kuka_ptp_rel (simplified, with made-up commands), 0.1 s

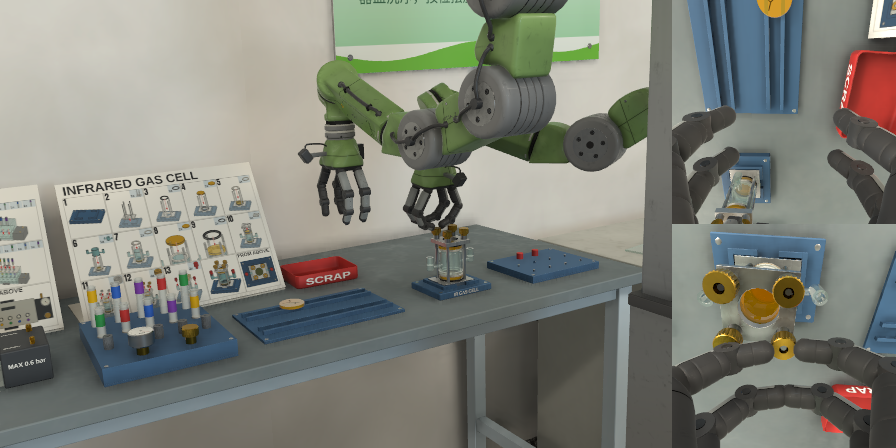R joints -31 11 33 66 131 128 70, 522 50 128, 13 2 -99, -8 100 1, 13, tips 18 -14 131, 18 15 131, -18 5 129, -18 -5 129. L joints 4 8 49 56 120 148 -64, 561 232 180, 0 0 -100, 100 -1 0, 74, tips 19 45 146, 18 -45 147, -18 -45 146, -18 45 146. Torso joints 838. Base. Camera -702 881 467, 87 -44 -21, -46 -89 -5

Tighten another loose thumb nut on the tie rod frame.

R: PTP_REL {A1 -0.03, A2 0.21, A3 -0.26, A4 0.06, A5 -0.73, A6 0.59, A7 2.99}
R: GRIP(0.0)
R: SET_thumb({thumb_x 0.2, thumb_y 1.0, thumb_z -0.9})
R: SET_index({index_x 0.0, index_y -1.1, index_z -0.5})
R: SET_middle({middle_x 0.0, middle_y -1.0, middle_z -1.0})
R: SET_ring({ring_x 0.0, ring_y 1.1, ring_z -0.5})
L: PTP_REL {A1 -0.02, A2 -0.05, A3 0.05, A4 0.02, A5 -0.03, A6 0.03, A7 -0.01}
L: GRIP(74.0)
